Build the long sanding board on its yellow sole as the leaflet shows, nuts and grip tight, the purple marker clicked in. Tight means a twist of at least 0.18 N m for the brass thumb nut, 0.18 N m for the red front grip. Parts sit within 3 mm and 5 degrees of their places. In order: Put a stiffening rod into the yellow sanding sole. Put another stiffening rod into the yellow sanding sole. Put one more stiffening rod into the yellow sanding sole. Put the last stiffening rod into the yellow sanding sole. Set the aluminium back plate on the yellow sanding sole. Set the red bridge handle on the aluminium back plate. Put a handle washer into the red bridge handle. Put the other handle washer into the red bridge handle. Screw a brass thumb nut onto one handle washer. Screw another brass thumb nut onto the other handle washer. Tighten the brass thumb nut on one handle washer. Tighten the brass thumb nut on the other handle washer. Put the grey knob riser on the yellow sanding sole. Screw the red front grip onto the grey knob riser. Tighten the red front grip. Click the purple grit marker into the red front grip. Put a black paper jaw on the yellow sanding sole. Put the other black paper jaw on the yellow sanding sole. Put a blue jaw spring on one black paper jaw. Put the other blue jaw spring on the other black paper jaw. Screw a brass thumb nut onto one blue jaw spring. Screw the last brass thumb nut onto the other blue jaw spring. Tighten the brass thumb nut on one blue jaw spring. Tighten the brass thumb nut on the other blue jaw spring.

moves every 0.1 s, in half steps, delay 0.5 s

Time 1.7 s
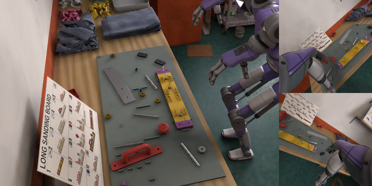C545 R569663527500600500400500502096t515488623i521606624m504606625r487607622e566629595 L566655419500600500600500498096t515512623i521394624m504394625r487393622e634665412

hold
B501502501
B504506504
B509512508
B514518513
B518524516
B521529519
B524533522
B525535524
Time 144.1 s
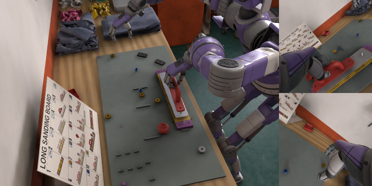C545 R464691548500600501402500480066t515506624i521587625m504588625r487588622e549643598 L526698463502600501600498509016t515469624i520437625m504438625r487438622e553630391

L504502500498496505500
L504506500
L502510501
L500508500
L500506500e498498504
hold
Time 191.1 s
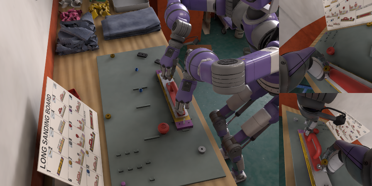C545 R522706484500600500437500423017t515530624i524561626m506562625r490543556e537658579 L530714439500600500540500592017t516470624i523437625m507437625r490457556e557634397

R500512500
R500506500
hold
hold
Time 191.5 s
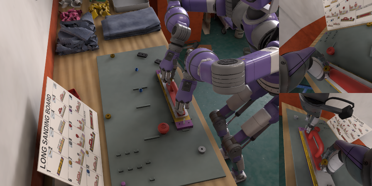C545 R522712484500600500437500423017t515530624i524561626m506562625r490543556e538661579 L530714439500600500540500592017t516470624i523437625m507437625r490457556e557635397

R500502500498508499500t501521494i498488496m500492497 L500500500501508498500t502481494i499510497m499510496
R500502500498522499500t502521493 L500500500501522498500t502480493
R500504500501556498500e483516466 L500502500500556500500e524484471
R498504499503590499500 L500502500502590501500
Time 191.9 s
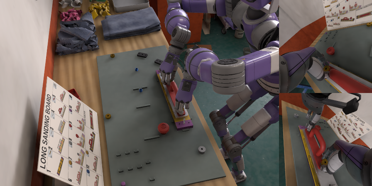C545 R522714484500600500437500423017t515529624i524561626m506562625r490543556e538663579 L530714439500600500540500592017t516470624i523437625m507437625r490457556e557635397

R498502499502608501500t503521493 L500500500502608501500
R498502499500612500500e463534393 L500502500500610500500e591522407
R500504500500612500500e460502385 L500502500500610500500e605544405
R500504500502608501500e459456387 L500500500500606500500e606538421
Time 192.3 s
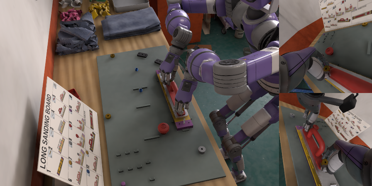C545 R522714484500600499428500430017t513529624i524561626m506562625r490543556e538663578 L530714439501600500550500587017t516469624i524437625m506437625r490457556e558634396

R500502500504604500500t505521493e463420393 L500502500500602500500
R499502502503600499500e474414407 L502502501503598499500
R499502502502576501500e487438432 L500500500502574501500
R499502502502536501500 L500500500502534501500
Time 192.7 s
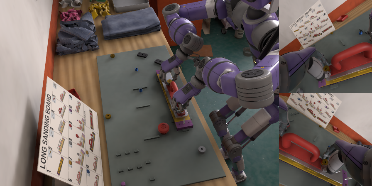C545 R522714484501600498400501500017t513530624i524560626m506562625r490543556e531670561 L530714439501600500596499527017t516469624i524437625m506437625r490457556e571633382

hold
Rt506521493m500491496
R500502500t505520494m500491497 Lt502481494
Rt502510498i499495499m500496499 Lt501491498i499505499m500504499
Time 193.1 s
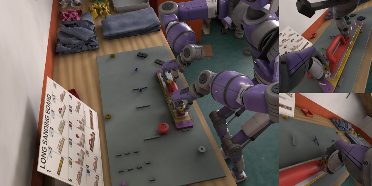C545 R521714484500600499425500566017t513530624i524560626m506563625r490543556e524657541 L531714439500600499590499457017t516469624i524437625m506437625r490457556e589636370

Rt499500500i499500500m499500500e499488497 Lt500501500i500499500m500500501e502510496
R500502500500496500500t499499500i500501500m500501500 L499502502500494500500m500499500
R500502500500488500500t500499500i500502500m500502500 L500502500500488500500t500501500i500498500m500498500
R500502500501460498500t500498500i500502500m500502500 L502502501500462500500t500501500i500498500m500498499e493536497
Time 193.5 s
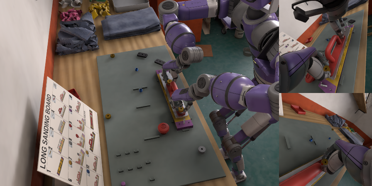C545 R521714484499600500430500572017t513530624i524560626m506562625r490543556e524654537 L530714439500600499587500450017t516469624i524437625m506437625r490457556e590635370

R500502500501422498500t500497500i500503500m500503500e503468547 L502502501500422500500t500503500i500496500m500497500
R500500500500398500500t501493500i500508500m500507500r500498504 L499500502500396500500t500505500i500495500m500494500r500502504
R502498501500390500500t502495500i500507499m500506500r500499505e514462590 L497498503499388502500i499495500m500495500r500503506
R501500503498388499500t502498500m500504500r500499506 L497500503499386502500i499497500r500503507
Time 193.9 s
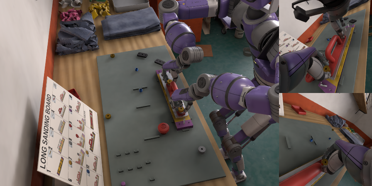C545 R521714484499600500429500570020t513528624i524562626m506564625r490543556e524652536 L530714439500600500588500452020t516471624i524436625m506436625r490457556e591636370

R502498501498386499500r500499506e534470612 L497500501499386502500t499502500m500499500r500501506e398512579
R502498501498386499500 L499500502498388499500e409512584
R502498501498388499500r500499503 L499498502498390499500e423494581
R500498500497416501500r500500502 L499498502498416499500r500500501e446482565
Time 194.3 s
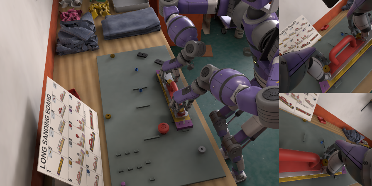C545 R522715484500600500402500521030t513523624i524568626m506569625r490542558e524647545 L531714439501600500600499507029t516475624i524431625m506431625r490458558e584642372

R498496499497460501500r500500501 L498498499496458500500r500500501
R498498499 L501500498
hold
hold
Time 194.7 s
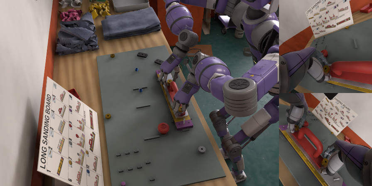C545 R522715484500600501418501443034t515522624i524571625m506571625r490540565e530641566 L531714439500600501564499577033t515477624i523429625m506429625r490460565e565645386

hold
hold
R500502500
L497500501
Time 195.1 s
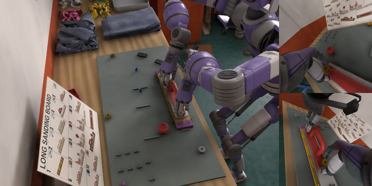C545 R522714484500600500437500422033t515522624i524571625m506571625r490540566e534638573 L530714439500600500539500592033t515477624i523429625m506429625r490460566e558644394

hold
hold
hold
Rt500503500i500498500m500497500 L503500499t500497500i500503500m500503500
Rt500505500i500496500m500495500 L503500497t500495500i500504500m500505500
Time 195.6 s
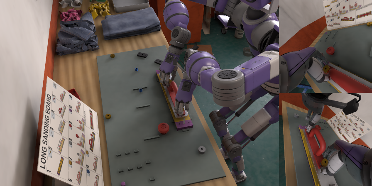C545 R522714484500600500437500422033t515522624i524571625m506571625r490540566e534638573 L530714439500600500539500592033t515477624i523429625m506429625r490460566e558643394

R500500500500502500500t500505500 Li500504500
Rt500504500i500496500m500495500 L501500498500502500500t500496500i500504500m500505500
R500500500500502500500t500504500i500496500m500495500 Lt500496500i500504500m500505500
R500500500500504500500t500504500i500496500m500495500 L500500500500504500500t500496500i500504500m500505500
R500500500500510500500t500499500i500496500m500495500 L500500500500510500500t500496500i500505500m500505500
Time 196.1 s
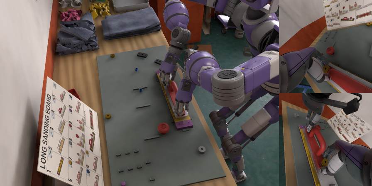C545 R522715484500600500437500422031t515524624i524570625m506570625r490540566e534638573 L530714439500600500540500592031t515476624i523430625m506430625r490460566e558643394

R500500500500520500500i500496500m500501500 L500500500502522501500t500496499i500502499m500502499
R500502500500554500500t500505499i500499500m500498499e482516468 L500502500502554501500t501488496i499505498m500505497r500500498e526484472
R500502500500588500500t501514496i499496498m500494497r500500498 L500502500500588500500t502480493i499508497m500508496r500500497
R500500500500608500500t502520494i498493497m500490496r500500497e460524409 L500500500500608500500t502480493i499509497m500509496e572476429
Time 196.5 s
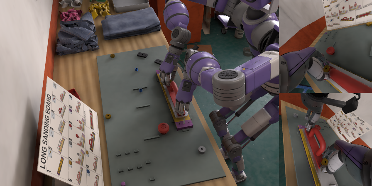C545 R522715484500600500436500423021t515528625i524565625m506564625r490540566e534638573 L531714439500600500541500591021t515471624i523435625m506436625r490460566e558643394

R498500499500612500500t503522493i498490497m499488496 L501500498500612500500t501480493i499510497m500510496r500500497
R498500499502612501500m499489495r500500497e469530394 L500500500500610500500r500500497e599488427
R498500499502612501500r500500497e477514395 L500500500500610500500
R500500500502608501500m500490496e487478393 L502500501501608498500r500500497
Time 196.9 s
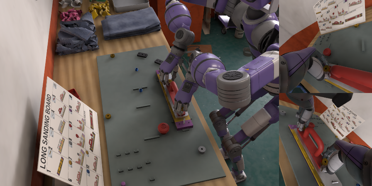C545 R522715484500600500417500444020t514528624i524563626m506564626r490540566e532640570 L530714439500600500564500577018t515470624i523436625m506437625r490460565e561642391

R500500500503602499500r500500497e496452403 L502500501503602499500e557474476
R499500502503570499500e502456437 L500500500504568500500t502481494r500499497
L500500500502528501500
R499500502500506500500t502521493r500501498 L501500503500506500500
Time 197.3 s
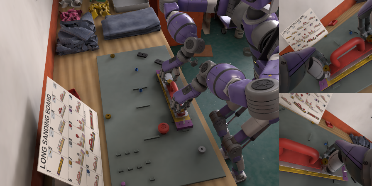C545 R522715484500600499402501520017t515530624i523562625m506562625r490541562e525646551 L531714439500600499600500508017t515469624i524437625m506437625r490460561e577638376

Rt502519494i499492497m500491496r500501498 Lr500499499
Rt502521493i499491497
Rt501516495i499494498m500493497r500501499 Lt502484495i498508498m500509497r500499499
Rt500507499i499498500m500497499 Lt501493498i499504499m500504499
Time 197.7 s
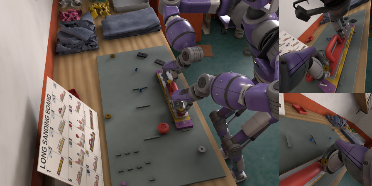C545 R522715484500600500430500572017t515530624i523562625m506562625r490541559e524640534 L531714438500600500587500450017t515469624i524437625m506437625r490459558e590633370

R498500499500498500500t500499500i500501500m500501500r500500501 L502500501500498500500t500501500i500499500m500499500r500501501e503510497
R500500500500492500500t500499500i500501500r500499501 L502500501501492498500t500501500r500501501e504518495
R500500500500484500500t500499500i500502500m500502500 L502500501501484498500t500501500i500498500m500498500e502524496
R500500500500454500500t500498500i500502500m500502500 L501502503499452497500t500502500i500498500m500498500
R500500500500416500500t500496500i500505500m500505500e504472548 L501502503498416499500t500505500i500495500m500495500
R499500502500394500500t500494500i500506500m500508500r500499504 L499500502499392502500t500506500i500494500m500494499r500501504
